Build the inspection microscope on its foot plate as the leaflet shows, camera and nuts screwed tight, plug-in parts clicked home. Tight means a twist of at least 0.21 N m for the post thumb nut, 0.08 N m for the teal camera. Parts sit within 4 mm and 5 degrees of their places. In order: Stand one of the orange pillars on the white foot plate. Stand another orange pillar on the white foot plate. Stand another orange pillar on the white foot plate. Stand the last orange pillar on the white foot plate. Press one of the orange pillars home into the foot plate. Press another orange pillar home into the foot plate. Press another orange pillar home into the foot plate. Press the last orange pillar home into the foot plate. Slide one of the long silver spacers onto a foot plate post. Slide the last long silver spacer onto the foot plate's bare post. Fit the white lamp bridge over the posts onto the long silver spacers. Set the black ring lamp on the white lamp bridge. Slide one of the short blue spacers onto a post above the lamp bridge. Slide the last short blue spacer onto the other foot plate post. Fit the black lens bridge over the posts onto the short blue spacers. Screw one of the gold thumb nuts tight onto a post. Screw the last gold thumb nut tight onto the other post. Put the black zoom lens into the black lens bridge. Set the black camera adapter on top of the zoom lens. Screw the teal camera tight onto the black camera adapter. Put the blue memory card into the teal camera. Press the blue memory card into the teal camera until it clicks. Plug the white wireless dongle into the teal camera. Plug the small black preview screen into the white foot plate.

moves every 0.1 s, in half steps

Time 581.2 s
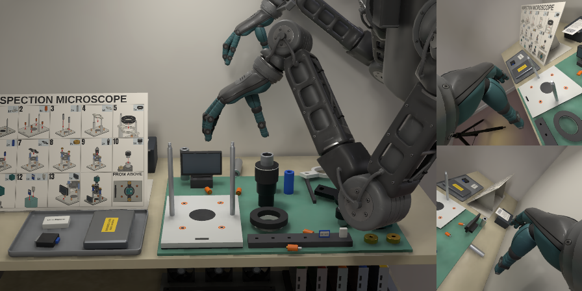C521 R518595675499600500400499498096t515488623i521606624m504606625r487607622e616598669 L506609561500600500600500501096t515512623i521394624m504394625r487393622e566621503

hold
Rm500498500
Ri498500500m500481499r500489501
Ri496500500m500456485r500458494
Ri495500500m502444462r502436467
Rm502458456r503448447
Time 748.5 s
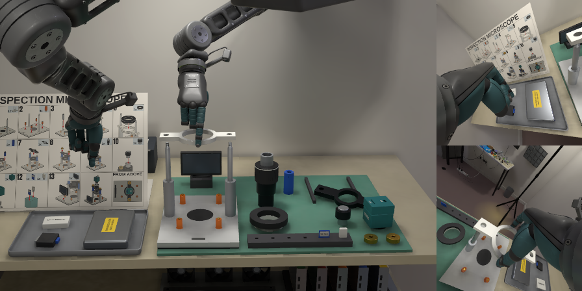C521 R486618587500600500498500400056t515499625i516596626m506544563r490542556e544540669 L428627563500600500543500410000t521456580i517452625m506457575r490460566e431534462

R502510504
R500510500
R500512500
R500512500
R500512500
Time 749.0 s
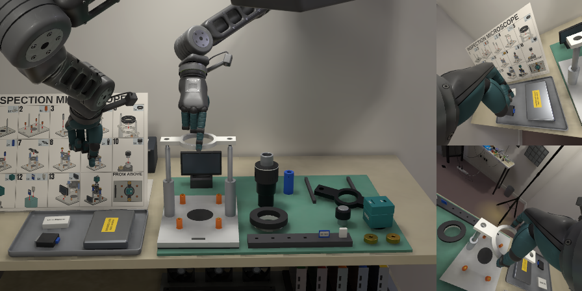C521 R486621587499600501498501400056t515499625i516596626m506544563r490542556e544541669 L428627563500600500543500410000t521456580i517452625m506457575r490460566e431534462

R500512500
R500512500
R500512500
R500510500
R500510500
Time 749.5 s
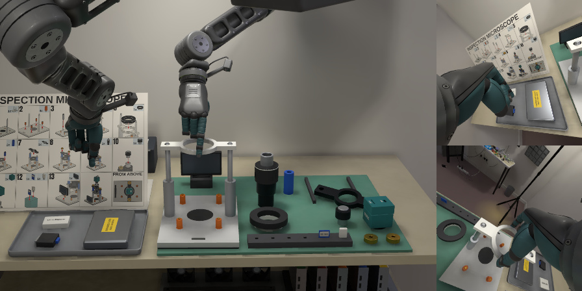C521 R486624587499600500498500400056t515498625i516596626m506544563r490542556e544543668 L428627563500600500543500410000t521456580i517452625m506457575r490460566e431534462

R500510502
R498506500
hold
hold
hold
hold
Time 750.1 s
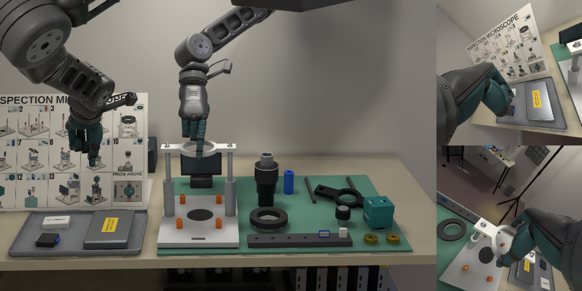C521 R486625587499600501498501400057t516498625i516596626m506544563r490542556e544543667 L428627563500600500543500410000t521456580i517452625m506457575r490460566e431534462

R500522500
R500546500
R502568498
R500572498
R500562500e494524478
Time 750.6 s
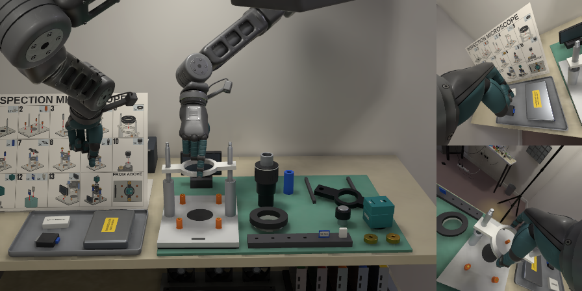C521 R486639587500600500498500400057t515498625i516596626m506544563r490542556e544549663 L428627563500600500543500410000t521456580i517452625m506457575r490460566e431534462

R500544500e494516484
R500526500e496510490
R500518500e498508492
R500512500
hold
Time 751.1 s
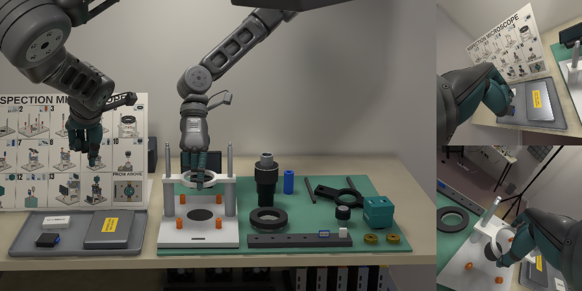C521 R486644587499600500498500400057t515498625i516596626m506544563r490542556e543552660 L428627563500600500543500410000t521456580i517452625m506457575r490460566e431534462

hold
R500500500
hold
hold
hold
R500500500
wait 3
Rt501513501i500488501m500501500r500501500
Rt500504501i500497501m500501500r500501500
R500502500t500499500i500501500m500499500r500499500
Rt500497500i500503500m500499500r500499500
Rt500495500i500504500m500499501
Rt500492499i500507499m500500505r500499505
Rt500495499i500504499m500499507
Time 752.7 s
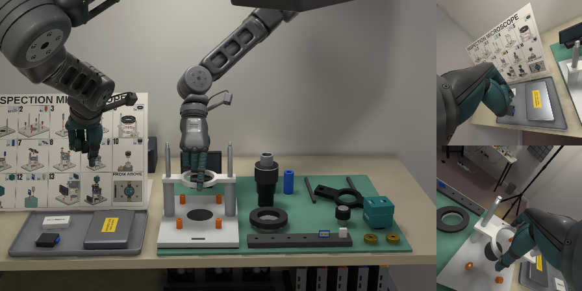C521 R486644587499600501498501400068t515491624i516604624m506543566r490541558e543552660 L428627563500600500543500410000t521456580i517452625m506457575r490460566e431534462

Rt500497499m500499507r500499505
Rm500500506r500499506
Rm500501504
Rm500501503
hold
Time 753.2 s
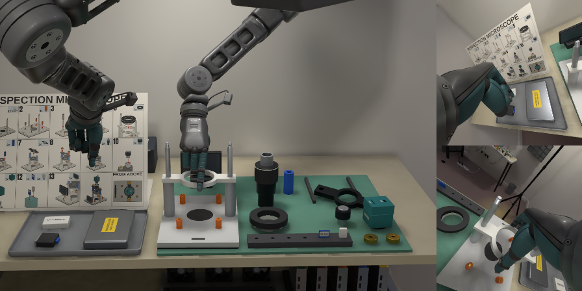C521 R486644587499600501498501400069t515489623i516603625m506543574r490540565e543552660 L428627563500600500543500410000t521456580i517452625m506457575r490460566e431534462

R500494500r500500501
R500474500
R504450500500498500500
R518434498500496500500
R540432495500492500500
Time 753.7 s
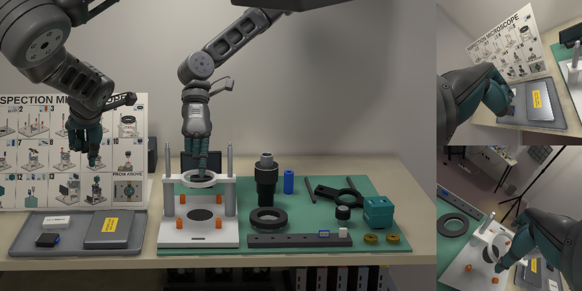C521 R488634587499600501500501400069t515489623i516603625m506544574r490540566e544548664 L428627563500600500543500410000t521456580i517452625m506457575r490460566e431534462

R570440491500488498500
R592454488498484498500e539472531
R606474486498480498500
R610494486500480500500
R608518484500478498500
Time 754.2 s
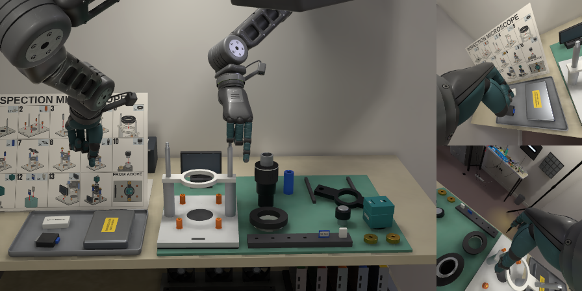C521 R513626584499600500515500401069t515489623i516603625m506544574r490540566e555542671 L428627563500600500543500410000t521456580i517452625m506457575r490460566e431534462

R596540486500478498500
R566570491500478498500
R540594495500480500500
R518604496500482500500e475542466
R510598498500486500500e473540465
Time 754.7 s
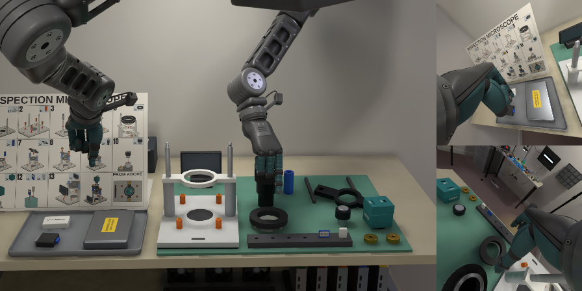C521 R526647582500600500532500405069t515489623i516603625m506544574r490540566e556550667 L428627563500600500543500410000t521456580i517452625m506457575r490460566e431534462

R502576500500492500500
R500550500
R500524500
hold
R500502500
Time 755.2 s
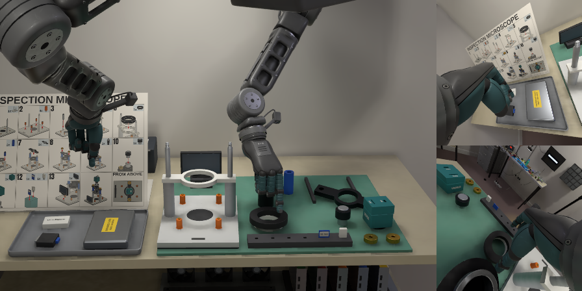C521 R526656582500600500534500406069t515489623i516603625m506544574r490540566e554555662 L428627563500600500543500410000t521456580i517452625m506457575r490460566e431534462

hold
hold
hold
R500514500
R500530500
R502540500
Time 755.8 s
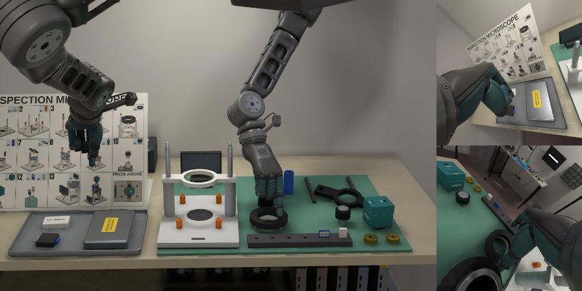C521 R526659582500600500534500406069t515489623i516603625m506544574r490540566e554556661 L428627563500600500543500410000t521456580i517452625m506457575r490460566e431534462

R500538500
R500534502
R500528500
hold
R502506500
